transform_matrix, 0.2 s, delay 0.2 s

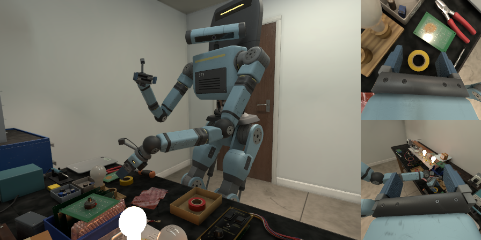R 547 -59 473, 25 97 -8, 95 -23 20, 94. L 762 138 56, 52 -52 -68, -71 -71 0, 76. Camera 1035 969 379, -56 -82 -13, -82 57 -3
right matrix: -0.176 0.953 0.246 0.547 0.121 -0.227 0.966 -0.059 0.977 0.200 -0.075 0.473; gripper: 0.094
left matrix: 0.481 -0.707 0.518 0.762 -0.479 -0.707 -0.520 0.138 0.734 0.002 -0.679 0.056; gripper: 0.076

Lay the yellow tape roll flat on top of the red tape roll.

right matrix: -0.176 0.953 0.246 0.547 0.121 -0.227 0.966 -0.059 0.977 0.199 -0.075 0.473
left matrix: 0.482 -0.706 0.519 0.764 -0.479 -0.708 -0.519 0.135 0.734 0.002 -0.679 0.030
